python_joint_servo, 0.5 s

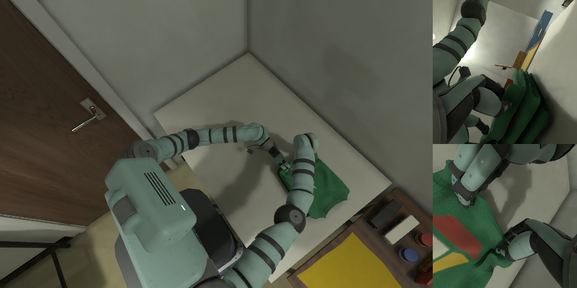R joints 84 8 -69 36 86 -72 -30, 641 -5 849, 35 -50 -79, 11 86 -50, 2, tips 15 34 103, 18 49 105, 3 48 105. L joints 40 24 -31 77 117 -58 -74, 533 6 848, 31 -56 -77, 10 83 -56, 0, tips 14 -38 101, 18 -52 105, 4 -50 105. Torso joints 246. Base. Camera 207 -173 1859, 12 40 -91, 84 -53 -12
right.servo_j([1.462, 0.140, -1.210, 0.622, 1.508, -1.258, -0.518])
right.gripper.move(0.002)
right.move_thumb(0.015, 0.034, 0.103)
right.move_index(0.018, 0.049, 0.105)
right.move_middle(0.003, 0.048, 0.105)
left.servo_j([0.697, 0.423, -0.534, 1.340, 2.050, -1.019, -1.293])
left.gripper.move(0.000)
left.move_thumb(0.014, -0.038, 0.101)
left.move_index(0.018, -0.052, 0.105)
left.move_middle(0.004, -0.050, 0.105)
torso.move(0.246)
base.move(0.000, 0.000, 0.000)

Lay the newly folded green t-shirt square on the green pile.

right.servo_j([1.464, 0.107, -1.213, 0.572, 1.494, -1.230, -0.538])
right.gripper.move(0.000)
right.move_thumb(0.023, 0.079, 0.063)
right.move_index(0.016, 0.014, 0.080)
right.move_middle(0.005, 0.029, 0.094)
left.servo_j([0.686, 0.413, -0.509, 1.304, 2.100, -1.050, -1.336])
left.move_thumb(0.022, -0.077, 0.066)
left.move_index(0.016, -0.016, 0.082)
left.move_middle(0.004, -0.030, 0.093)
